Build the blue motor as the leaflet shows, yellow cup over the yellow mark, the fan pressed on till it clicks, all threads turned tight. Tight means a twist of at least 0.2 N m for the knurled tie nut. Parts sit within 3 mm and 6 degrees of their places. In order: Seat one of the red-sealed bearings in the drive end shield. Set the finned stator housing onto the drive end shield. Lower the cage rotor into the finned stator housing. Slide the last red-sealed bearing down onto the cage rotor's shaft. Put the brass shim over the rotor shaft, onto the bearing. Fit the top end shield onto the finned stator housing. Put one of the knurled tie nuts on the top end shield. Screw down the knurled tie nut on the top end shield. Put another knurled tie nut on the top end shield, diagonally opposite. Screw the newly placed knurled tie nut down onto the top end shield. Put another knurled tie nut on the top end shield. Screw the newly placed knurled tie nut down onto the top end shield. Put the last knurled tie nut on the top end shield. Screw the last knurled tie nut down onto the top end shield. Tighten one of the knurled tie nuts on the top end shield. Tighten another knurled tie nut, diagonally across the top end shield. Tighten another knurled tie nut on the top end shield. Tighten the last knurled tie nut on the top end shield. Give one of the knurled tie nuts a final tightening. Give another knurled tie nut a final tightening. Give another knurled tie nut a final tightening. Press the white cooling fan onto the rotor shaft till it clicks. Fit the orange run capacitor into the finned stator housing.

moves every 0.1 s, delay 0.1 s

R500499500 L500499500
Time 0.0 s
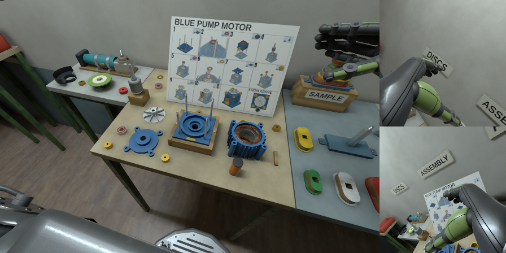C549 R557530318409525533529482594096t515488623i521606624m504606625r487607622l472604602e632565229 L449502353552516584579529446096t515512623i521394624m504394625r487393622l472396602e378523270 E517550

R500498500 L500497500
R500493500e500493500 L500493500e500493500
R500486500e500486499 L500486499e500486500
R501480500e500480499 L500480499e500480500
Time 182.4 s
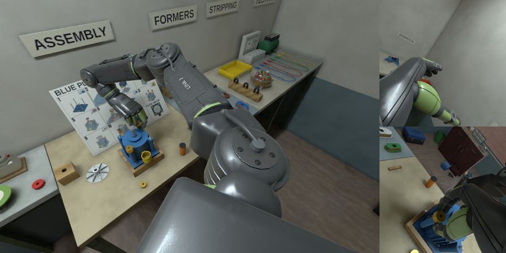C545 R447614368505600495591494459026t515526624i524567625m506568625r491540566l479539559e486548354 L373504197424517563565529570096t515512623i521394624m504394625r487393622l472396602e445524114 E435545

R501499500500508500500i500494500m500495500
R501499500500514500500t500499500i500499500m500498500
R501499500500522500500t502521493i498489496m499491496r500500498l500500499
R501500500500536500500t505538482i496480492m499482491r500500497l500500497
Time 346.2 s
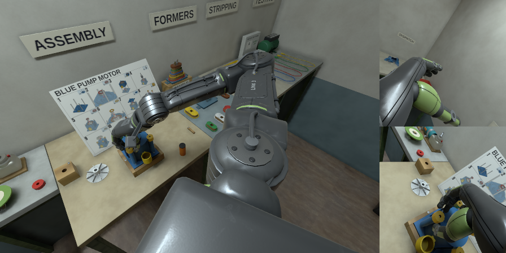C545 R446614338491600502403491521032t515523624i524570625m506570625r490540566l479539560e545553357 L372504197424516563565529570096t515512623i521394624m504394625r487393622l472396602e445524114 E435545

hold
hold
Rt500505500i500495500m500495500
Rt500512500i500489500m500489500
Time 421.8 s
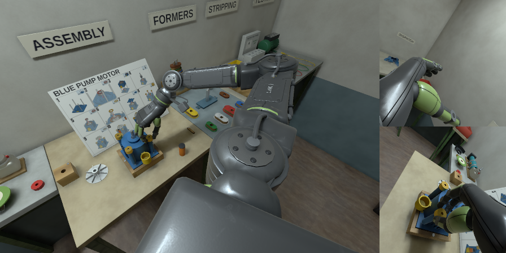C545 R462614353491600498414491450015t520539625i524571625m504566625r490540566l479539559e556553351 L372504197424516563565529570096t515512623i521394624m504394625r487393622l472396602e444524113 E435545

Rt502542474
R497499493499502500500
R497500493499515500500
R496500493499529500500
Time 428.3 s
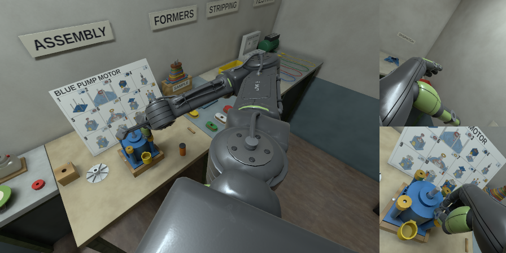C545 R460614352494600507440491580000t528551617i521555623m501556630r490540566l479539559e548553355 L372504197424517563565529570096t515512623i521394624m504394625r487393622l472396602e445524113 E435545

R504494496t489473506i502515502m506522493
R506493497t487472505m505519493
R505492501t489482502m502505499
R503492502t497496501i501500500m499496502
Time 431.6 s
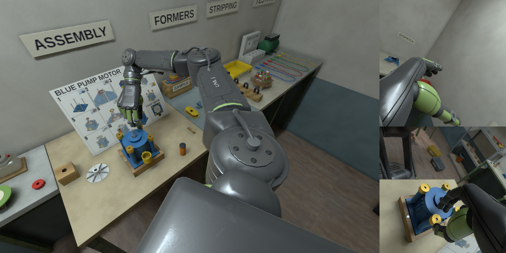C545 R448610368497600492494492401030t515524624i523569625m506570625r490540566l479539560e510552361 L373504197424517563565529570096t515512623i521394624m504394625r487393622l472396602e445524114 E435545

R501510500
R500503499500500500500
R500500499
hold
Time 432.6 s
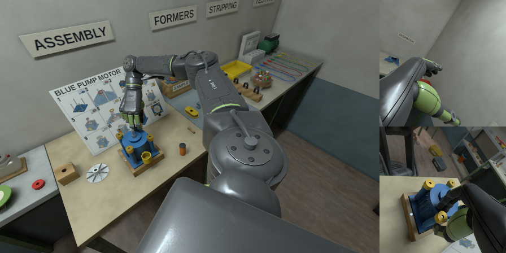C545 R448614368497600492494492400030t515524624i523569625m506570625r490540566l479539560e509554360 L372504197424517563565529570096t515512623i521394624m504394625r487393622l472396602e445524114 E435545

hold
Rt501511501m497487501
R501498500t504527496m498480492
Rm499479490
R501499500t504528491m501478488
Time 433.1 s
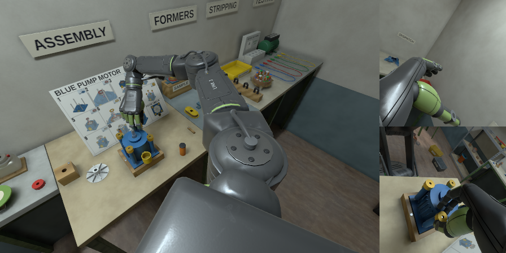C545 R448614368497600492494492400019t516532625i523569625m504564626r490540566l479539560e509554361 L372504197424517563565529570096t515512623i521394624m504394625r487393622l472396602e445524114 E435545

Rt505541482m501479488
Rt505547475
Rt504546473m506479488
Rt501542475
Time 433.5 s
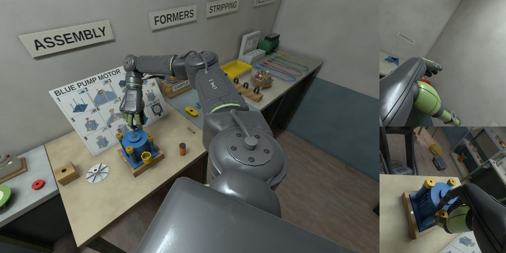C545 R448615369496600493494492400011t521540625i523569625m498563624r490540566l479539560e509554360 L373504197424517563565529570096t515512623i521394624m504394625r487393622l472396602e445524113 E435545

Rt499539476
hold
hold
hold
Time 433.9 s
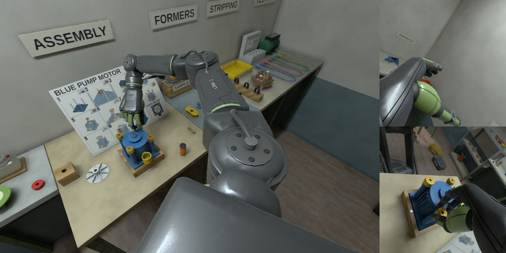C545 R448615369496600493494493400011t523541624i524571625m501565625r490540566l479539560e510554359 L373504196424517563565529570096t515512623i521394624m504394625r487393622l472396602e446524112 E435545

R504498492499517499500
R505498491499534499500
R505498490499541500500e548496501
R503498490499539500500
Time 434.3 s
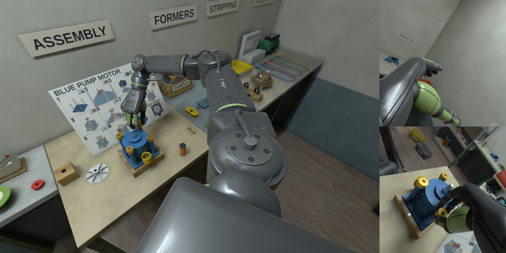C545 R449614369494600494463492408014t518540625i524571625m502568625r490540566l479539560e518554360 L373504196425517563565530570096t515512623i521394624m504394625r487393622l472396602e446524112 E435545

R501498490499525500500
R499498493m502472486
R498498495499502500500t504540476
hold
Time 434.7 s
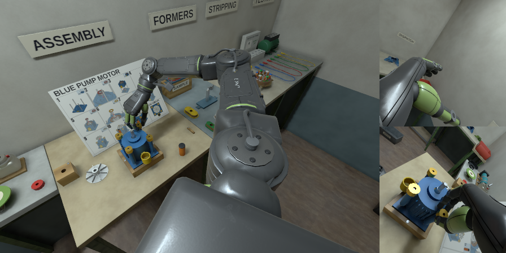C545 R448614369492600495437492423015t518540625i523570625m506569626r490540566l479539560e530553360 L372504197424517563565529570096t515512623i521394624m504394625r487393622l472396602e444524113 E435545

R500498493t496521491i498493500m497492499
Rt497524487i497481495m496484498
Ri498478492m496484498
Rt501525488i499483493
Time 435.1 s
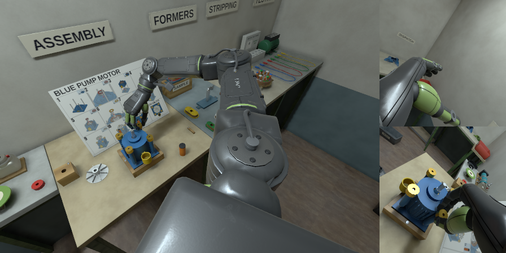C545 R449614368492600495436491423014t517537625i522564625m504568627r490540566l479539560e530553360 L372504197424517563565530570096t515512623i521394624m504394625r487393622l472396602e445524113 E435545

Ri499488495m500487498
Rt502526488i499493497m500487497
Rt501525489i499495498m500486497
Rt501523489m501485496
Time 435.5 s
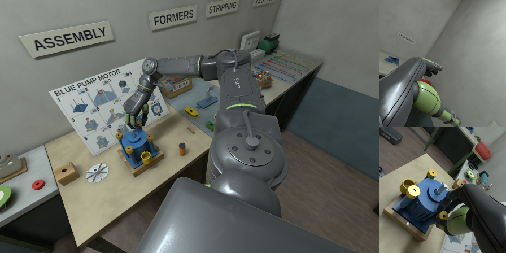C545 R449614368492600495437491423011t516537624i523559623m501567629r490540566l479539560e530553360 L372504197424516563565530570096t515512623i521394624m504394625r487393622l472396602e445524114 E435545

hold
hold
R498499498500508500500
R497499498500517500500
R497498498500521500500
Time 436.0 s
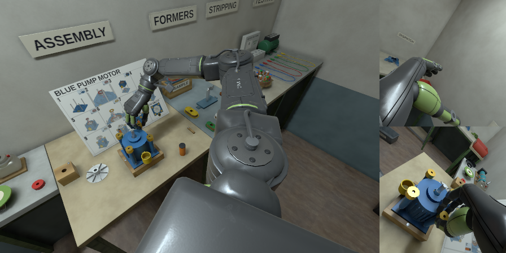C545 R449614368492600495431491428011t515536624i523559622m500566630r490540566l479539560e531553360 L372504197424517563565529570096t515512623i521394624m504394625r487393622l472396602e445524114 E435545

R497498498500521500500
R496499499501521500500
R496499500501520501500t499519491i500499499m502485496
R496499501500513501500m501485497
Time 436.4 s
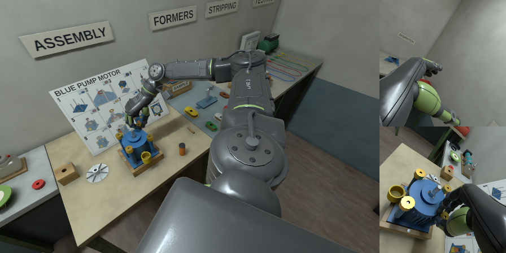C545 R448614367491600497413491451007t518539623i522555621m500567630r490540566l479539560e539553359 L372504197424516563565529570096t515512623i521394624m504394625r487393622l472396602e444524114 E435545

R497499503t495513493i500499500
Rm501486497
Rm503487497
Rt496510495m502490498
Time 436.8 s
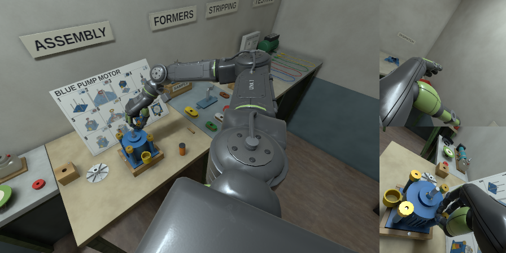C545 R448614366491600497410490458002t519542621i522555621m498564631r490540566l479539560e542553358 L372504197424516563565529570096t515512623i521394624m504394625r487393622l472396602e444524114 E435545

R498496504t498504499i500500499m501497500
R498493504t500499500i500502500m500501499
R498490504t500497500i500504500m500503498
R498487503t499496500i500506501m499505498
R499489501500499500500t496486502i501513503m502512497
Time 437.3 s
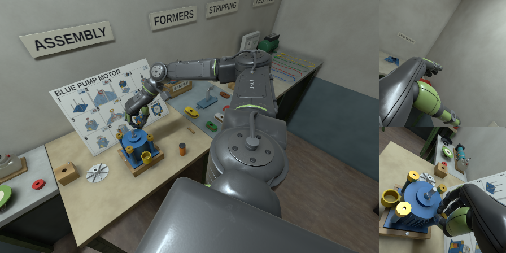C545 R448612367490599497410490458006t521540621i522557621m498566631r490540566l479539560e543553358 L372504197424516563565529570096t515512623i521394624m504394625r487393622l472396602e445524114 E435545

R500492499t496486503m505507497
Rt496488503i501506503m506502497
Ri501502501m505497497
Rm504497498
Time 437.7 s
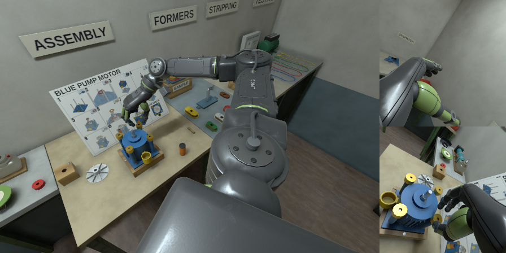C545 R448609367491599497410490457030t517526624i523569624m502574627r490540566l479539560e542553358 L372504197424517563565529570096t515512623i521394624m504394625r487393622l472396602e445524114 E435545

Rt499499500i500501500
hold
Rm501499500
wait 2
R500496500500496500500t500504499m500499499l500500499
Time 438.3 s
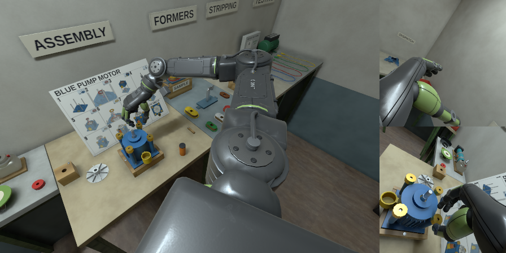C545 R448609367491599497410490457031t515524625i523570625m506571625r490540566l479539560e542553358 L372504197424517563565529570096t515512623i521394624m504394625r487393622l472396602e445524114 E435545

R500494501500490500500t500501500i500500501m500499500
R499494501501479500500
R499497502501469500500i500499500
R499501502500466500500e464498508
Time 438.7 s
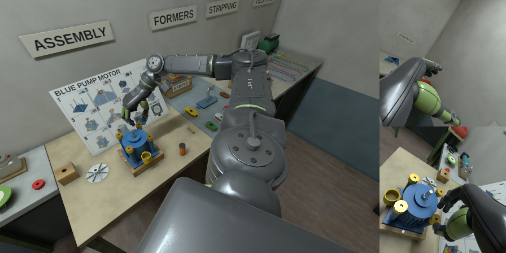C545 R448607368491600496418491443030t515525624i523570626m506570625r490540566l479539559e538553359 L372504197424516563565529570096t515512623i521394624m504394625r487393622l472396602e445524114 E435545

R499506501500469500500l500500501
R499511501500479500500
R500515500500489500500
R501511499
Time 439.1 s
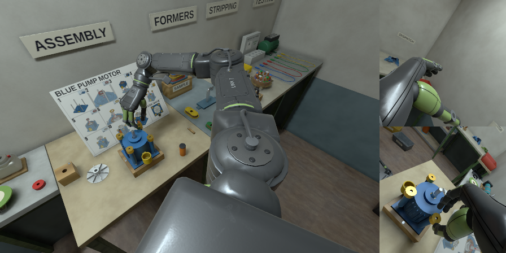C545 R447611368493600493450491414029t515525624i523569625m506569625r490540566l478539560e525553361 L372505197424517563565529570096t515512623i521394624m504394625r487393622l472396602e445524113 E435545

R501506499
hold
hold
hold
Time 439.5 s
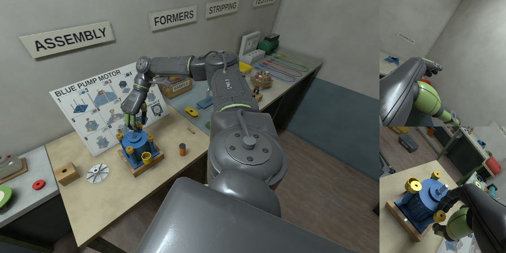C545 R447615369493600493453491412029t515525624i523569625m506569625r490540566l478539560e523555361 L372505197424517563565529570096t515512623i521394624m504394625r487393622l472396602e445524114 E435545

Rt500505500i500490500m500489500
R501499499
Rt500505500i500495500m500495500
Rt500505500i500501500m500501499
Rt501511497i499493498m499493497l501500499
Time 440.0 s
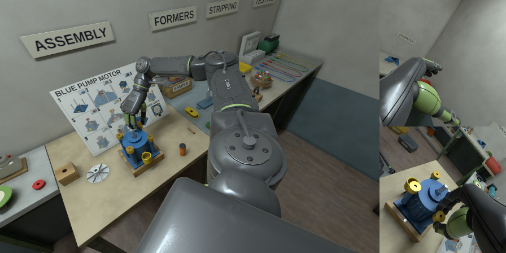C545 R447615368493600493453491412019t515528625i524563626m507563626r490540566l478539560e523555361 L372505197424517563565529570096t515512623i521394624m504394625r487393622l472396602e445524114 E435545

Rt503532486i497481493m499481491r500500497l501500497
Rt507547471i495471487m498472485
Rt508550466i495469484m498470482r500500497l501500497
Rt508550466r500500497l501500497
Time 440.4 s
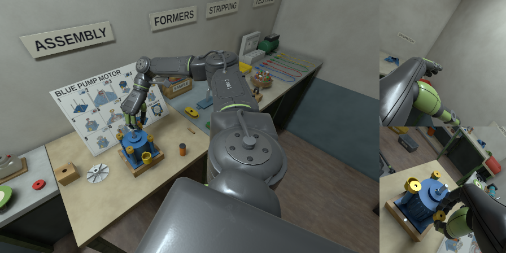C545 R447615369493600493452491413014t516532624i525561625m507562625r490540563l479539557e523555361 L372505197424517563565529570096t515512623i521394624m504394625r487393622l472396602e445524114 E435545

Rt507549468i493470485m498471483
Rt507546471i494471486m498472484r500500497l500500498
Rt506542476i495474488m499475487r500500497l500500498
Rt505537481i495478490m499479489l500500498
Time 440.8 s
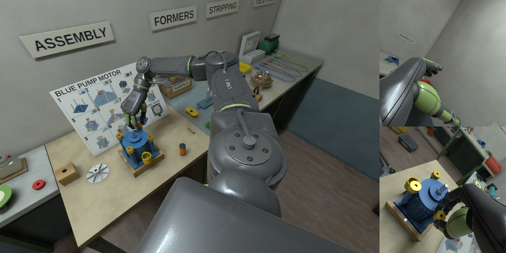C545 R447615369493600493452491412014t516532624i525561625m506562625r491540560l479539554e523555361 L372505197424517563565529570096t515512623i521394624m504394625r487393622l472396602e445524114 E435545

Rt503531486i496481493m499481492r499501497l500501498
R501499499500504500500t503528489i497483494m499483493
R502499498500511500500t502527489i499484494m497484493l500501499
R502499498500516500500t502525491m499485493r500501499l500501499
